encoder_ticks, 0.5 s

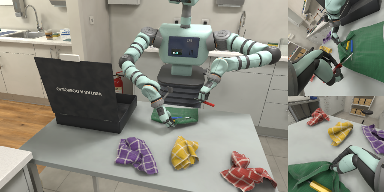R joints 72 30 -66 63 98 -53 63, 600 -3 22, -33 54 -77, 94 13 -31, 0, tips 12 32 105, 14 43 105, 5 38 53. L joints 70 66 -69 122 71 -66 67, 471 133 93, 0 0 -100, -85 53 0, 3, tips 16 -27 90, 16 -48 92, 5 -38 54. Torso joints 250. Base. Camera 1502 36 598, -88 -18 -43, -20 98 1
2864,2393,1292,2763,3165,1440,2770,0,12,32,105,14,43,105,5,38,53,2845,2795,1261,3436,2861,1299,2814,3,16,-27,90,16,-48,92,5,-38,54,250,0,0,2048

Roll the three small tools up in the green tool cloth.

2864,2393,1292,2763,3165,1440,2770,17,13,18,105,12,60,105,5,36,62,2846,2794,1261,3436,2861,1299,2814,0,16,-32,88,17,-43,90,5,-38,54,250,0,0,2048
